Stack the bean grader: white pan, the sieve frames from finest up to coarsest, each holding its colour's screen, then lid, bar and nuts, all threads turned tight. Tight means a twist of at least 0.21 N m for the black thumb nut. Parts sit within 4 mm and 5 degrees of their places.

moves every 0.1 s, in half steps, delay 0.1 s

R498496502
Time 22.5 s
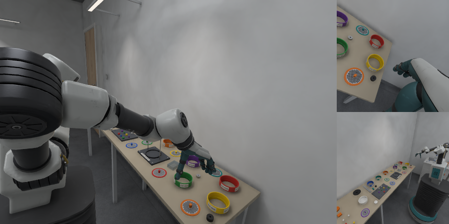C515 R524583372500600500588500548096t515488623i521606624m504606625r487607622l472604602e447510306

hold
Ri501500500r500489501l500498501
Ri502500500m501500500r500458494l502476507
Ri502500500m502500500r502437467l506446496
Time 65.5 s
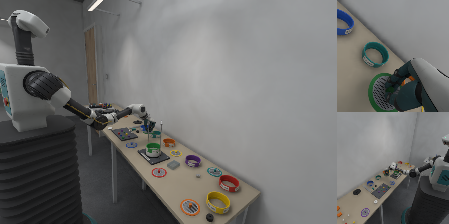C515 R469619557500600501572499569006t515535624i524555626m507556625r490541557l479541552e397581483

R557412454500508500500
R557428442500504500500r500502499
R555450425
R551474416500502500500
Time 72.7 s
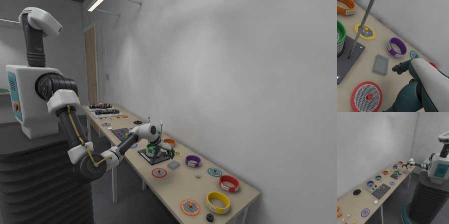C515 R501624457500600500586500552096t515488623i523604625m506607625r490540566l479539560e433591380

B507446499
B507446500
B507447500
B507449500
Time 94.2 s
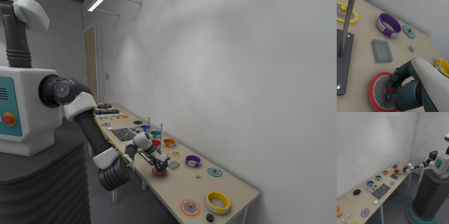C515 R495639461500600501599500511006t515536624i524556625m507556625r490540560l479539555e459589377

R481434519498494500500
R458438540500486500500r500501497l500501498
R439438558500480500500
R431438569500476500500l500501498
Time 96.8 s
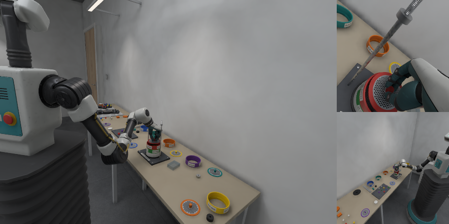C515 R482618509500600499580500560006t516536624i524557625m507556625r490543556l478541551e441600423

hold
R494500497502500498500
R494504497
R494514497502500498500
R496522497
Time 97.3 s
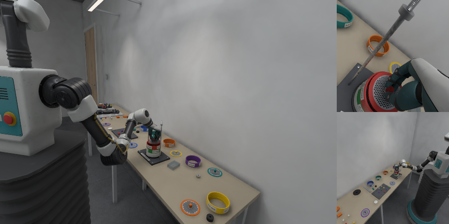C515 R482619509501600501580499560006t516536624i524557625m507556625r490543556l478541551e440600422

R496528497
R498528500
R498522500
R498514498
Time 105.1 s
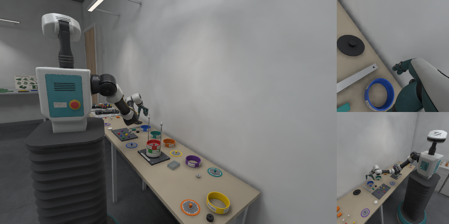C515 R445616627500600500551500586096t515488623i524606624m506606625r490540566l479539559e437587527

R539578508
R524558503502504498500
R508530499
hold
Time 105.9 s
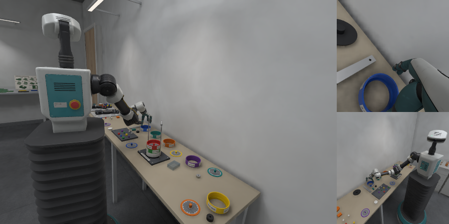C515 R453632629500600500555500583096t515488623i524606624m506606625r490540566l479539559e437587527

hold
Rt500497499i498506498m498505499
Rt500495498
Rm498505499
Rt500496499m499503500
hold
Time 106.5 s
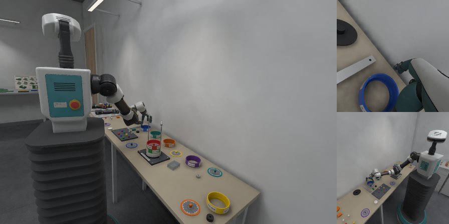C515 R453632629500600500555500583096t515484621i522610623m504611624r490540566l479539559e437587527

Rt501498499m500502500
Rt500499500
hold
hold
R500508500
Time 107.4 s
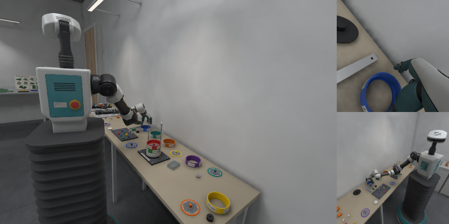C515 R453638629500600500555500583096t515481620i522610622m504613625r490540566l479539559e434588528

R497524495
hold
R499500496
hold
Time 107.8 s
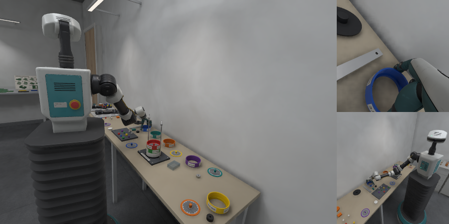C515 R453643629500600500555500583096t515481620i522610623m504613625r490540566l479539559e433588528

hold
hold
Rt500511504i502492503m503488501
hold
Rt500506502i502496501
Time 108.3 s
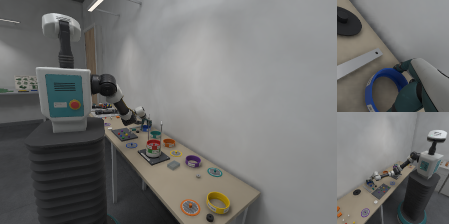C515 R453643629500600500555500583096t515484622i523607624m505607625r490540566l479539559e433588528

Rt500503501i500499500m500495500
Rm500495500
Rt500505502m500495500
Rt500507503i500498501m499500500
Rt500517505i500494502m500496500r500500499l500500499
Rt500527506i500489503m500491500r500500497l500500497
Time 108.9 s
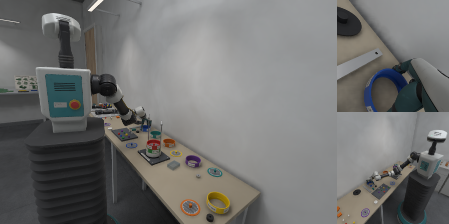C515 R453643629500600500555500583096t515483621i523605625m506600625r490540566l479539559e433588528

Rt501531506i500485504m500485500l501500497
R500496498i499485504r500500497
R500494498i499485504m500484500r500500497l501501498
R500482498t500528505l501500498
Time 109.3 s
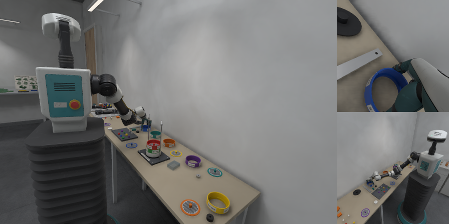C515 R453643629500600500555500583096t515487623i524604625m506600625r490540563l479539557e433588528

R498462498m500485500r500500497l500500498
R498436498t500529505i499487503r500500497l500500498
R498408498500502500500
R498390498500504500500r500501498l500501498
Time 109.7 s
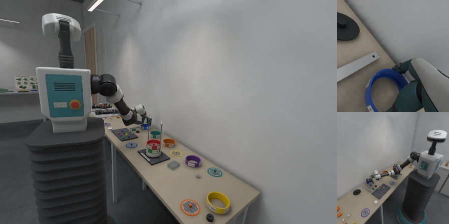C515 R453637629500600500555500583096t515486623i524603625m506599626r490540559l479540554e435588527

R500384498500506500500
R498386498500508500500
R498388500500510500500t501529505r499501499l500501499
R498400498500508500500
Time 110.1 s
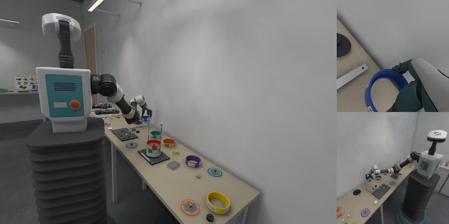C515 R453614629500600500559500581096t514486622i524603625m506599626r491541557l479541552e439584530

R498420498500506500500
R499450496500504500500r500502499
R498476498
hold
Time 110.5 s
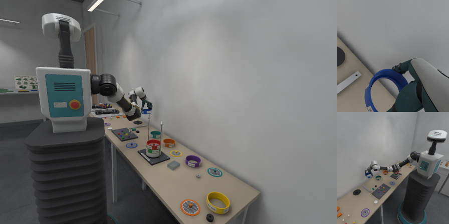C515 R453599629500600500562500578096t514486622i524603625m506599626r490542557l478542551e439580534

R498496498
hold
hold
B493502496
B482505489
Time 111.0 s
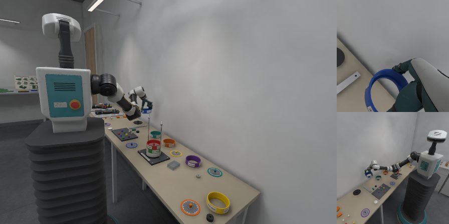C515 R453598629500600500563500578096t514486622i524603625m506599626r490543556l478542551e439579534

B470509481
B459512475
B450514470
Rt502529505i498487503 B444516466
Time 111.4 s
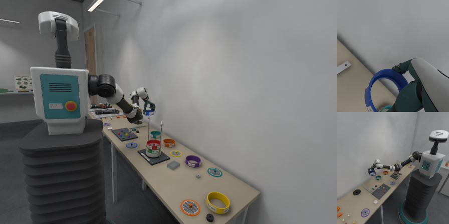C515 R463598613500600500566500575096t514486622i524603625m506599626r490543556l478542551e445580518

B440518463
B439519462
B442518464
B449515468
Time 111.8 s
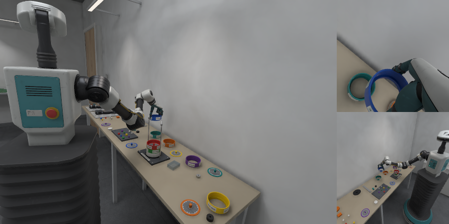C515 R483598570500600501575500566096t515486622i523603625m506599626r490543556l478542551e453580476

B455513471
B465510478
B475507485
B488504493
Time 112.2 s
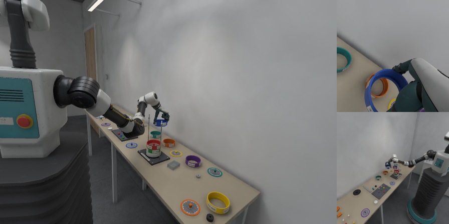C515 R493597542500600501580499560096t515486622i523603625m506599626r490543556l478542551e456579453

hold
R497500508498500500500
Rt500528505
R499494494
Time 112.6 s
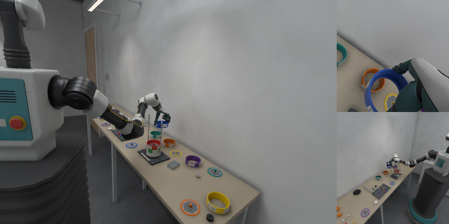C515 R493598541500600500580500559096t515486622i523603625m506599626r490543556l478542551e455579453

hold
hold
hold
hold
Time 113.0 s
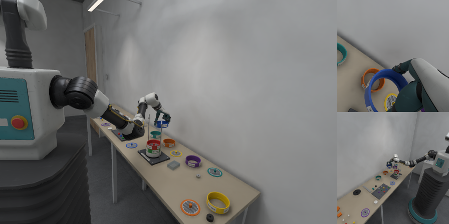C515 R494598540500600500580500559096t515486622i523603625m506599626r490543556l478542551e456580452

R497504479
R492510454
R489516426
R485520411
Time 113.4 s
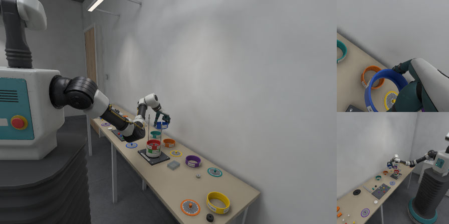C515 R493600534500600500580500559096t515486622i523603625m506599626r490543556l478542551e461583443

R475526405
R466528412
R460526427
R461524446
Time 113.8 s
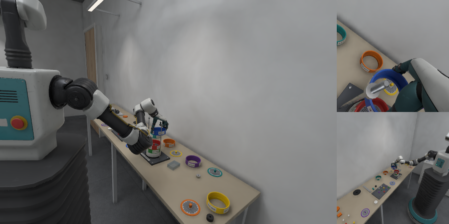C515 R487606516501600500580499559096t515486622i523602625m506598626r490543556l478542551e471585423

R470524467
R482526483
R491528495
R496526497
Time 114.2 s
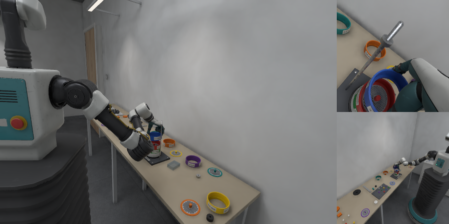C515 R482612510500600500580500559096t515486622i523602625m506599626r490543556l478542551e470587417

R498516500t499527505i499488503m501486500
R498504500
hold
hold
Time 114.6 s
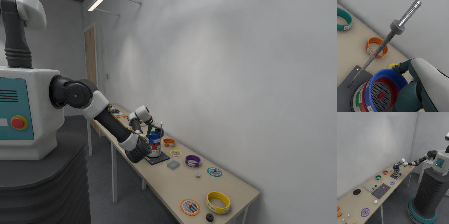C515 R482615510500600500580500559096t514486622i523602626m506599626r490543556l478542551e469589417

R498496498506500501500
R499496496510498503500
R499500496511500506500
R498504498510500503500t502527505
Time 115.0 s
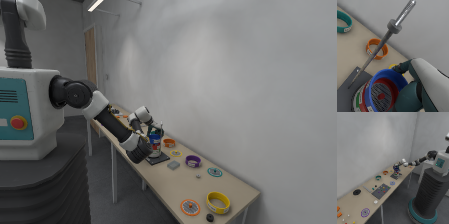C515 R482615509499600504580499560096t514486622i523602626m506599626r490543556l478542551e473586413

R498508498
R498510500502500500500
R498512500
R498510500
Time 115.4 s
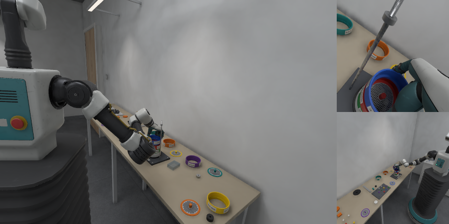C515 R483617509497600508580498560096t515486622i523602626m506599626r490543556l478542551e474586411

R498504500
hold
hold
Rt501500500i501508497m500507500
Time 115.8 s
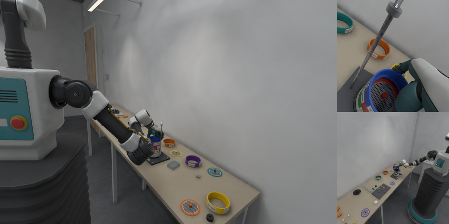C515 R483619509497600508580498560096t515486622i523602626m506599626r490543556l478542551e473587411

Rt501488494i501507497m501511498
Rt500485493i501507497m501511498
Rt500486493i501506498m501511498
Rt500498499m500504500
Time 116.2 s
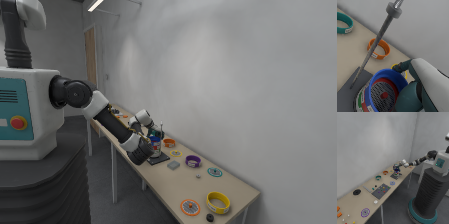C515 R483619509497600508580498560096t515475617i524606624m507610624r490543556l478542551e473587411

Rt501503502i500506497m499502500
Rt501507504i498504498m498500500
Rt501506503m498500500
Ri498500500m498500500
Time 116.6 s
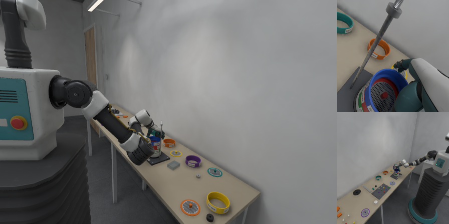C515 R483619509497600508580498560096t516478619i523614621m506613624r490543556l478542551e473587411

Rt500503501i499500500
hold
hold
R498484500
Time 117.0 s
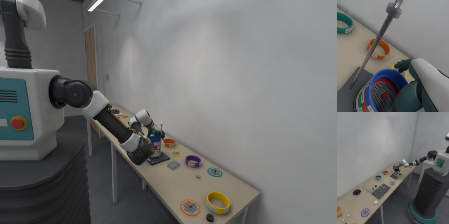C515 R483619509497600508580498560096t516481620i522614621m504613624r490543556l478542551e473587411

R498468500
R496454499
R496452499
R498466500
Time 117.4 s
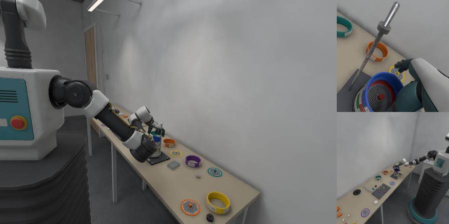C515 R482612509497600508580497560096t516481620i522614621m504613624r490543556l478542551e476584412

hold
hold
R496498501
hold
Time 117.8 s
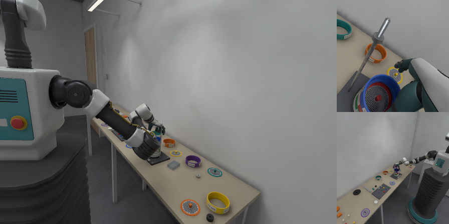C515 R483610509497600508580498560096t516481620i522614621m504613624r490543556l478542551e478581413

hold
R479494491500498500500t499518504i501476505m502481501r500497510l501497508
R455492479498494500500
R428490467498490498500t499517503i501480503
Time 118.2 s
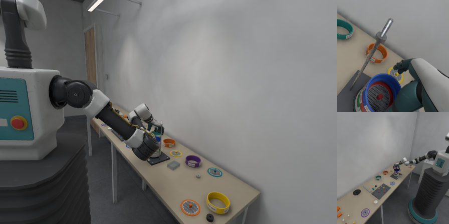C515 R480609508497600508580498560096t515489622i523601625m506603625r490540561l479539555e478581412

R412490463498488498500t500510501i501487500m500488500
R409496471498486498500i500488500m500488500
R417500486498486498500i500489500m500488500
R429508504496486497500t500503498i500488500m500488500
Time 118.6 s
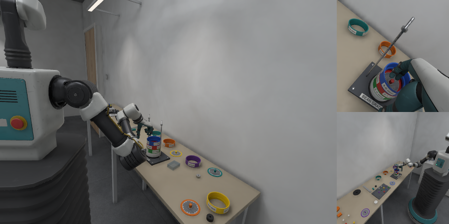C515 R463608502498600507574497567065t515504626i524581625m506586625r490540566l479539559e464593410

R440514524496484499500t500509499i500488500m500488500
R445526547496482499500t500511500i500495500m500488500
R446536567498478498500t500512500i500496500m500495500
R450542580498476498500t500512500m500496500
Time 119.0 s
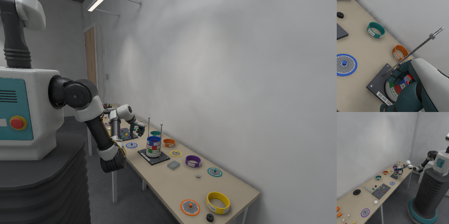C515 R451613508498600504565498576043t515513624i524570626m506571625r490540566l479539559e442604416

R457546585498478498500t500511500m500498500
R463548588498478498500t500504499i500496499m500495499
R467548590498478498500t500503500i500499500m500499500
R469548588500480500500t500506499i500497499m500497499
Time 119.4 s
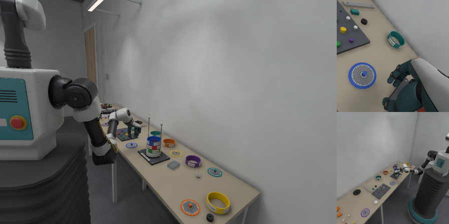C515 R442623526500600501552499586029t516523624i524567625m506567625r490540566l479539559e427604428

R470548583500482500500t501514497i499494499m500494498r500500497l500501498
R477544561500486500500t499500500i500502500m500501500r500501500l500501500
R485536536500490500500t499496501r500500501l500500501
R494520513
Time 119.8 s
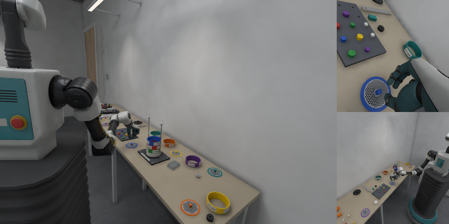C515 R437633541500600500541500591021t516530623i523565625m506565624r490540565l479539559e421600440

R500506502
hold
hold
hold
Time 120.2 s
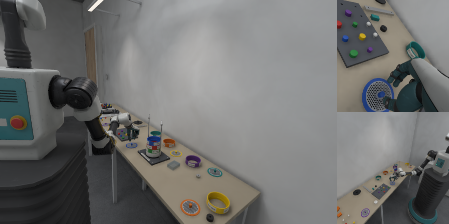C515 R437635542500600500540500592028t515525624i524568625m506568625r490540566l479539560e421599441

hold
hold
hold
R500496498
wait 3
R496508497
R497522495
R497534495
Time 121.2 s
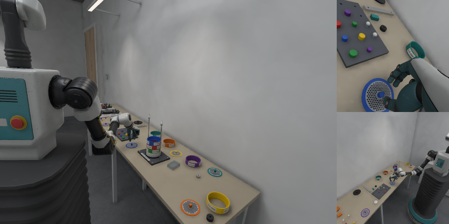C515 R437637542500600500540500592028t515525624i524568625m506568625r490540566l479539560e421599440

R498540498
R498534498
R498522498
R498508498
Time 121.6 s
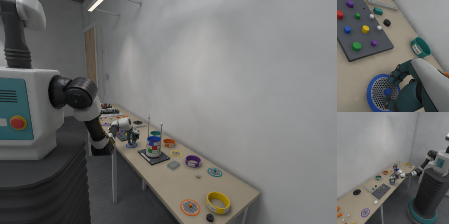C515 R437644542500600500540500592028t515525624i524568625m506568625r490540566l479539560e421600440

hold
hold
Rt500505500i500496500m500496500
hold
Rt500505500i500496500m500496500
